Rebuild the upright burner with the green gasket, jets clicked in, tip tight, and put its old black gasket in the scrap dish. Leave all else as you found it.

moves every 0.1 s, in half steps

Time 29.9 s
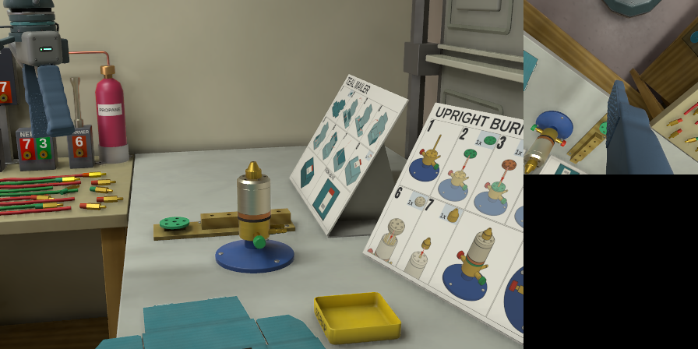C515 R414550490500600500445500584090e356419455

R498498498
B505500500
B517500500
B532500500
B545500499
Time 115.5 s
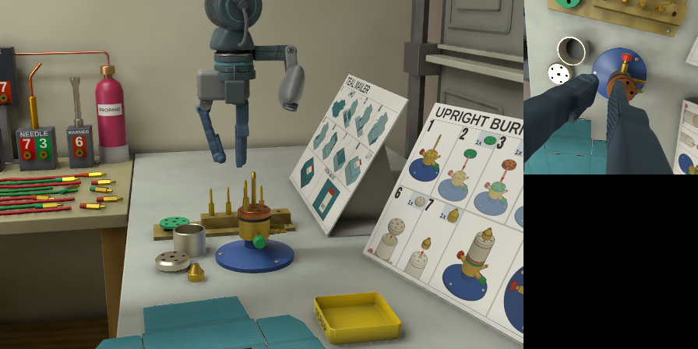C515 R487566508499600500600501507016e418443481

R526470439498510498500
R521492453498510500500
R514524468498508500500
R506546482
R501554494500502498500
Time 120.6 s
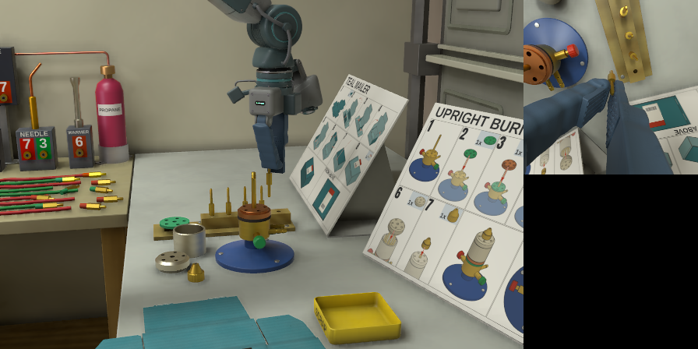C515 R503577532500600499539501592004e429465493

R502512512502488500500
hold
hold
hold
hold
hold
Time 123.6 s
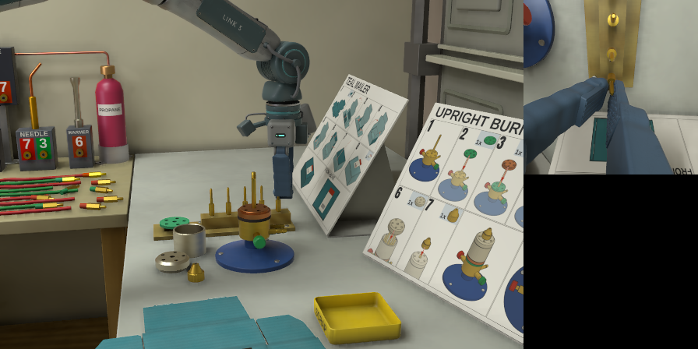C515 R508593543500600499510501599014e434485501

hold
hold
hold
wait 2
R498482500
R498462502500500500540
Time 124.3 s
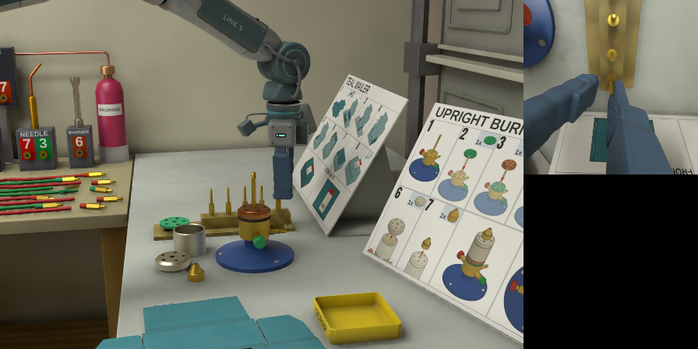C515 R508592543500600499510501599016e434485501

R496438499500498500540
R492426490502496500540
R483426467502492500540
R474436444504488501532
R466444425504486501500
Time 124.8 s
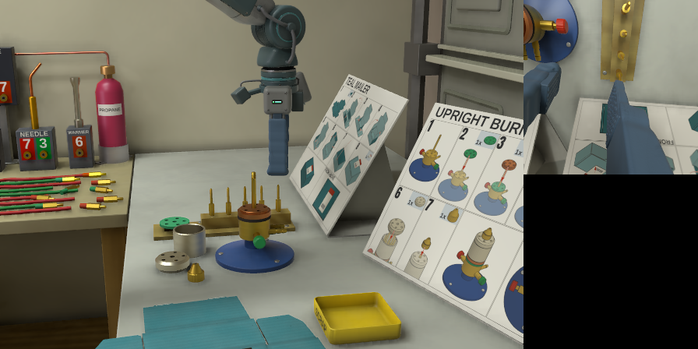C515 R505575537500600501505499600056e429468495

R459448415504484501500
R457456413504482501500
R460470418504482501500
R467498433504484501500
R475526450502486502500
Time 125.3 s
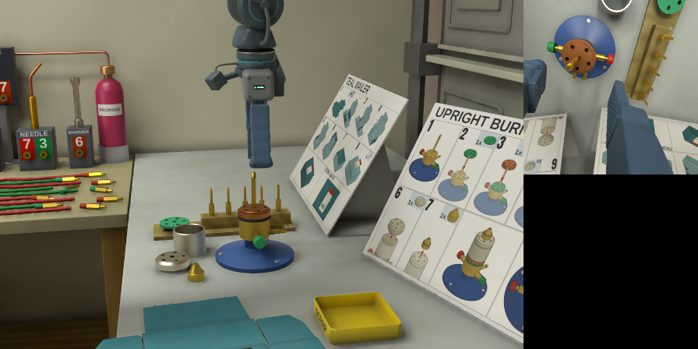C515 R495567517500600506489494599069e422449482

R483556469502488502500
R490574484502492502500
R494574493
R497560497500498500500
R497540497
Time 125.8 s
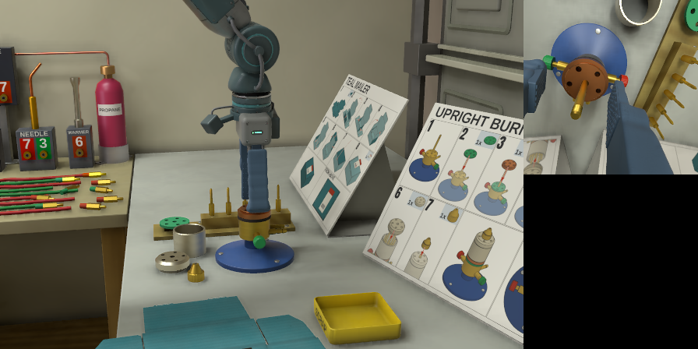C515 R493584512498600508483492598069e428456482

R497524495
R497510497
hold
hold
R498496500500500500460
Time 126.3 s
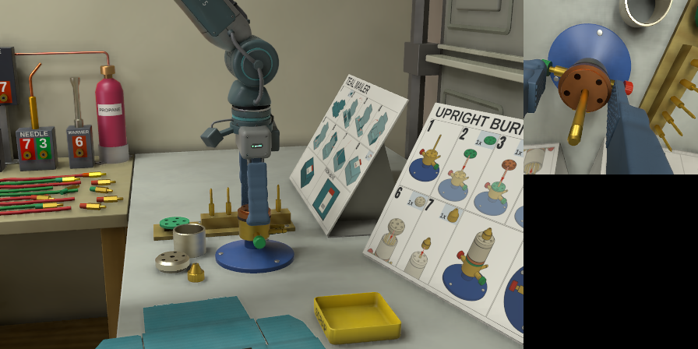C515 R493588511498600508483492598069e429458482

R498496500500500500460
R498496500500500500460
R498496500500500498460
R498496500500500498490
R498498500500500500490
